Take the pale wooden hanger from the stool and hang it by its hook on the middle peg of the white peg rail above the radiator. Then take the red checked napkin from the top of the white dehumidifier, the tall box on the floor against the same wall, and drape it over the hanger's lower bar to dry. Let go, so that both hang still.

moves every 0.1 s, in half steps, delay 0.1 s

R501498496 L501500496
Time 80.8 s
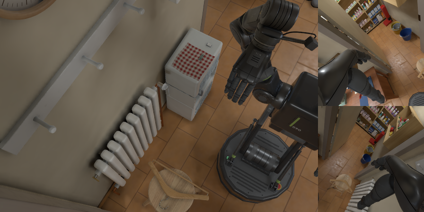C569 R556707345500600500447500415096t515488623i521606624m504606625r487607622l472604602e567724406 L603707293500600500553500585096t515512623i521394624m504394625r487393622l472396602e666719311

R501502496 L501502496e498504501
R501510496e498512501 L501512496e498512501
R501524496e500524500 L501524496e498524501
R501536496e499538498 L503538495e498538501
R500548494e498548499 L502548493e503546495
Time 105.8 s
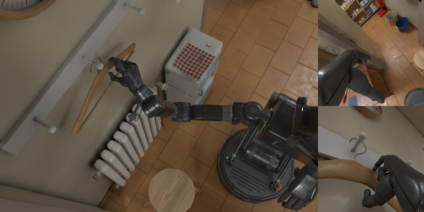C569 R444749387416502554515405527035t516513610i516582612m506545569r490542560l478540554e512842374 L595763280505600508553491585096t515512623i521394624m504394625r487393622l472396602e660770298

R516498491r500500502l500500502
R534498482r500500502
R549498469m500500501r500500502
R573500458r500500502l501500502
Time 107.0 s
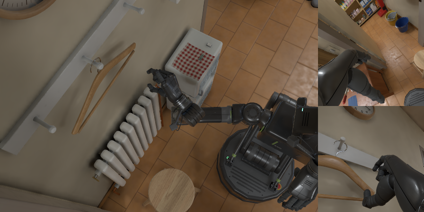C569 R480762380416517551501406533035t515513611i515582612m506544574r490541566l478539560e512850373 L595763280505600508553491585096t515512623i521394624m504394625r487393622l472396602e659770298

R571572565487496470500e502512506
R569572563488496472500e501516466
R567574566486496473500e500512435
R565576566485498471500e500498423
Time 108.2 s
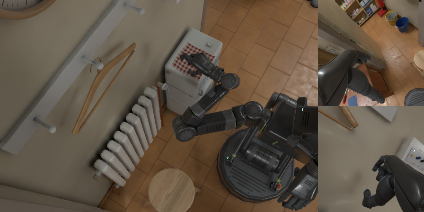C569 R517809419436569534452430552035t515513611i515582612m506544574r490541566l478539560e514837353 L595763280505600508553491585096t515512623i521394624m504394625r487393622l472396602e659770298

R549580575488496472500e520400525
R549582575490498472500e521408536
R547580574490496472500e525410549
R545582576490496472500e529414562
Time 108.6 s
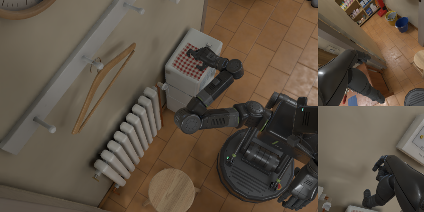C569 R527826433449582525439444556035t515513611i515582612m506544574r490541566l478539560e518818357 L595763280505600508553491584096t515512623i521394624m504394625r487393622l472396602e659769298

R543582577490496472500e533420571
R541584577490498472500e523452585
R540584578490498474500e508488600
R538586579490496474500
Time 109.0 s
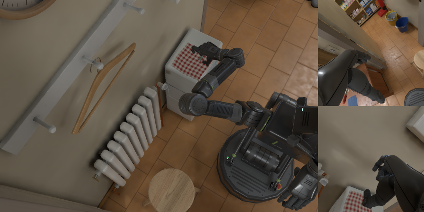C569 R536842447464592517428461558035t515513611i515582612m506544574r490541566l478539560e524803371 L595763280505600508553491585096t515512623i521394624m504394625r487393622l472396602e659770298

R533584578490496474500e489554612
R531586576488496474500
R528586575489498476500
R523590570491498478500e499574582
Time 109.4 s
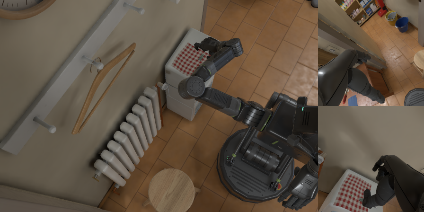C569 R543860462481598509421479558035t515513611i515582612m506544574r490541566l478539560e522810392 L595763281505600508553491585096t515512623i521394624m504394625r487393622l472396602e660769298

R517596566494498479500e496596572
R509602558495498483500e499598561
R501606552496498487500e503580547
R490608543497498490500e505558532
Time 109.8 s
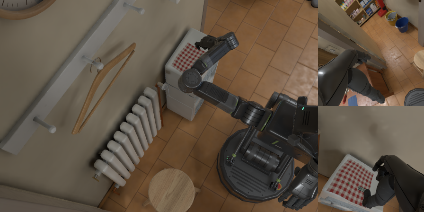C569 R547879475494600502418494557035t515513611i515582612m506544574r490541566l478539560e522827407 L595763281505600508553491585096t515512623i521394624m504394625r487393622l472396602e660769298

R483608534498500494500
R480594525
R480580516
R486556508502500499500
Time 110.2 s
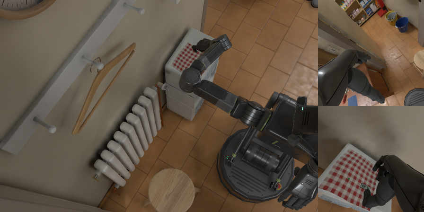C569 R545900483499600500418499557035t515513611i515582612m506544574r490541566l478539560e523836412 L595763280505600508553491585096t515512623i521394624m504394625r487393622l472396602e660770298

R490536503
R494516500
R498506499
hold
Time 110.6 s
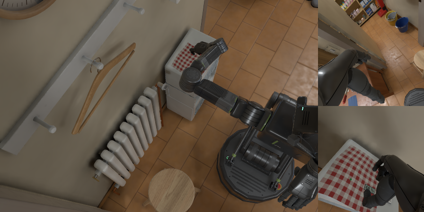C569 R542909485499600500418499557035t515513611i515582612m506544574r490541566l478539560e524838413 L595763281505600508553491585096t515512623i521394624m504394625r487393622l472396602e660770298

R501496498500500500500
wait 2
Rt500497504i500504505m500500506r500499502
Rt502490510i501513511m499508527r500496515l502497507
Rt498482512i503520511m498533545r498515544l501504530
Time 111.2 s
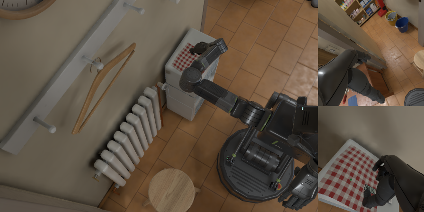C569 R542909485499600500418499557035t515513611i515582613m506544574r490541566l478539560e524838413 L595763280505600508553491585096t515512623i521394624m504394625r487393622l472396602e660770298

Rt495480508i504515507m498555542r496551553l496531547
Rt501486503i505506502m499549523r498566537l489558536
Rt501493500i503503500m500532505r499552511l491559512
Rm500514499r501520499l499537495
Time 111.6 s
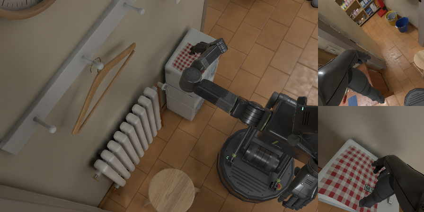C569 R542909485499600500418499557092t513490624i519603625m504592626r487582623l472565609e524838413 L595763280505600508553491585096t515512623i521394624m504394625r487393622l472396602e660770298

Rr500508498l502515494
Rt500499500
Rm500501500l501502499
Rl500501499
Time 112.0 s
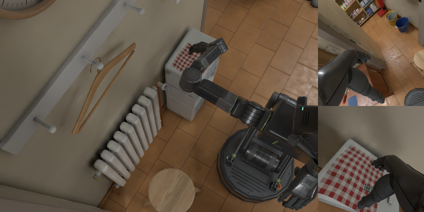C569 R542909485499600500418499557096t515488623i521605624m504606625r487606622l472603603e524838413 L595763280505600508553491585096t515512623i521394624m504394625r487393622l472396602e660770298

R499498498t500504501i500493501m500495500r500496500l500497502
R499500498t500509501i500487501m500489500r500490500l500493504
R499502498t500514501i500486500m500487500r500488500l500490505
R499506498t500512501i500488500m500487500r500488500l500491504
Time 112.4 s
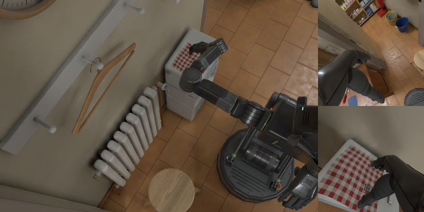C569 R542909485499600500418499557094t515491624i521598625m504601625r487602622l472600605e524838413 L595763280505600508553491585096t515512623i521394624m504394625r487393622l472396602e660770298

R499506496i500495500m500488500r500488500l500491503
R499508496500498500500t500503499i500495500m500495500r500495500l500497501
R497508497t500502498m500496500r500495500l500496500
R497510497t500498499i500498500m500499500
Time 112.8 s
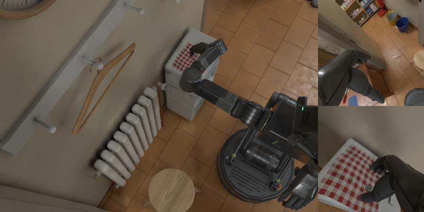C569 R542911485499600500418499557068t515504625i521587625m504586625r487588622l472589609e524839414 L595763281505600508553491585096t515512623i521394624m504394625r487393622l472396602e660770298

R497510497t500507500i500494500m500495500
R499510496t500502500i500499500m500499500
R497510497t500505500
R497510497502498499500
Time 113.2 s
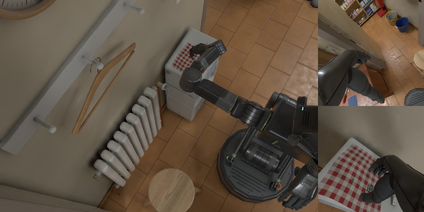C569 R541913484499600500417499556061t515506625i521582625m504584625r487585622l472587609e524839414 L595763280505600508553491585096t515512623i521394624m504394625r487393622l472396602e660770298

R497508497
R497508497500498500500i500501500
R497510497
R497510497
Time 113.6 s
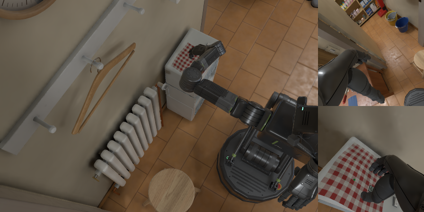C569 R540915484500600501417499555060t515509624i521584625m504584625r487585622l472587609e524839414 L595763280505600508553491585096t515512623i521394624m504394625r487393622l472396602e660770298

R499510496
R499508496
R499510496
R498508499502498499500
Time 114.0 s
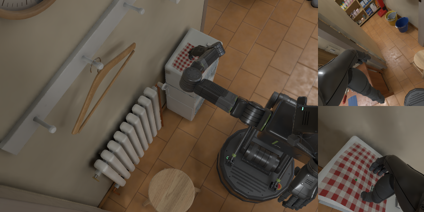C569 R540918484499600500416500555060t515509624i521584625m504584625r487585622l472587609e524840414 L595763280505600508553491585096t515512623i521394624m504394625r487393622l472396602e660770298

R499510498
R499510498
R499510496
R499510496
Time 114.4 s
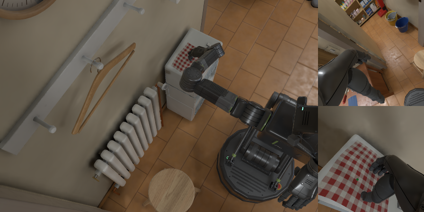C569 R540920484500600501416499554060t515509624i521584625m504584625r487585622l472587609e525841415 L595763280505600508553491585096t515512623i521394624m504394625r487393622l472396602e660770298

R501510498
R501510498
R499510498
R501496498
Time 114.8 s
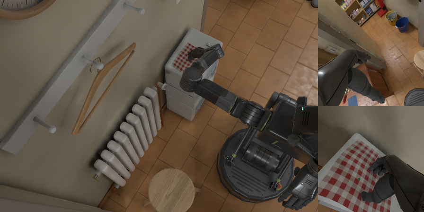C569 R539922484500600501416499554060t516509624i521584625m504584625r487585622l472587609e525842415 L595763280505600508553491585096t515512623i521394624m504394625r487393622l472396602e660769298

R501496498
hold
hold
hold
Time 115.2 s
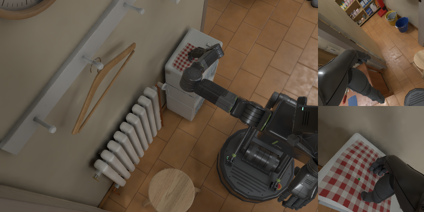C569 R539922484500600500416500554060t515509624i521584625m504584625r487585622l472587609e525842415 L595763281505600508553491585096t515512623i521394624m504394625r487393622l472396602e659770298

hold
R499502498
R499504498
R501504498
